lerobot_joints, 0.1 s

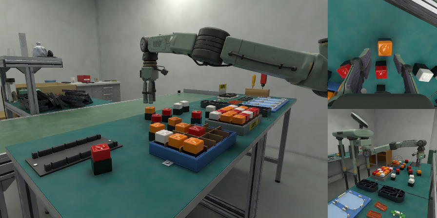R joints -35 105 95 54 -105 -96 -42, 879 84 104, -1 0 -100, 39 -92 0, 52. Torso joints 597. Base. Camera 246 697 241, 65 -73 -21, -74 -67 0
{"j1.pos": -34.7, "j2.pos": 105.2, "j3.pos": 94.7, "j4.pos": 53.5, "j5.pos": -105.4, "j6.pos": -95.9, "j7.pos": -41.8, "grip.pos": 43, "t1.pos": 597.4, "forward.pos": 0.0, "left.pos": 0.0, "turn_left.pos": 0.0}

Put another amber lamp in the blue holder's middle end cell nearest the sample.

{"j1.pos": -33.8, "j2.pos": 103.9, "j3.pos": 95.5, "j4.pos": 52.6, "j5.pos": -104.7, "j6.pos": -94.0, "j7.pos": -42.0, "grip.pos": 43, "t1.pos": 597.3, "forward.pos": 0.1, "left.pos": 0.1, "turn_left.pos": 0.0}
